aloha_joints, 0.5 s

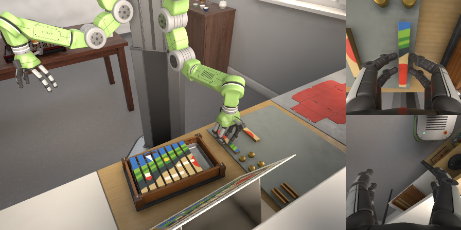R joints 35 -41 89 69 108 162 -17, 349 -386 235, 0 0 -100, 0 100 0, 126, tips 18 -74 147, 18 74 147, -18 74 147, -18 -74 147. L joints 51 -31 42 85 140 118 -138, 259 423 30, 0 0 -100, 69 -73 0, 25, tips 19 21 147, 18 -21 147, -18 -20 147, -18 20 147. Torso joints 743. Base. Camera 1009 426 721, -75 -24 -61, -28 96 -3
[0.898, -0.539, 0.726, 1.484, 2.445, 2.059, -2.408, 0.20, 0.019, 0.021, 0.147, 0.018, -0.021, 0.147, -0.018, -0.020, 0.147, -0.018, 0.020, 0.147, 0.614, -0.711, 1.559, 1.202, 1.882, 2.823, -0.302, 1.00, 0.018, -0.074, 0.147, 0.018, 0.074, 0.147, -0.018, 0.074, 0.147, -0.018, -0.074, 0.147, 0.743, 0.000, 0.000, 0.000]

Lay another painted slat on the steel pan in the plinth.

[0.901, -0.534, 0.716, 1.480, 2.455, 2.041, -2.401, 0.15, 0.019, 0.018, 0.147, 0.018, -0.017, 0.147, -0.018, -0.017, 0.147, -0.018, 0.017, 0.147, 0.613, -0.711, 1.558, 1.202, 1.882, 2.823, -0.302, 1.00, 0.018, -0.074, 0.147, 0.018, 0.074, 0.147, -0.018, 0.074, 0.147, -0.018, -0.074, 0.147, 0.743, 0.000, 0.000, 0.000]
